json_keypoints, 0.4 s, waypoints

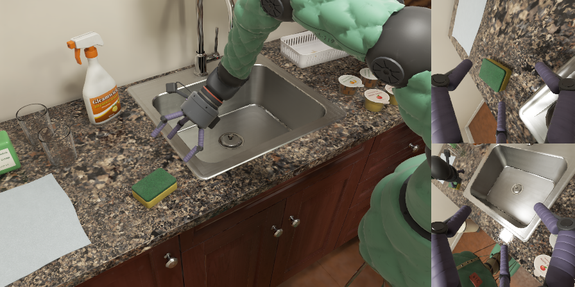R 525 -96 1178, 38 63 -68, 86 -52 -1, 102. L 546 439 989, 3 76 -65, 84 -37 -39, 102. Camera -113 714 1615, 64 -40 -66, -53 -85 0
{"right": {"points": [479.8, -172.2, 1259.6, 472.9, -64.8, 1178.7, 577.2, -128.0, 1177.8]}, "left": {"points": [541.3, 348.2, 1067.6, 596.8, 416.3, 965.5, 494.3, 462.0, 1013.2]}}

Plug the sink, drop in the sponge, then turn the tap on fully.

{"right": {"points": [479.7, -171.9, 1259.6, 472.8, -64.6, 1178.7, 577.1, -127.8, 1177.9]}, "left": {"points": [506.9, 401.4, 1065.6, 548.2, 488.4, 971.6, 438.2, 508.1, 1020.4]}}
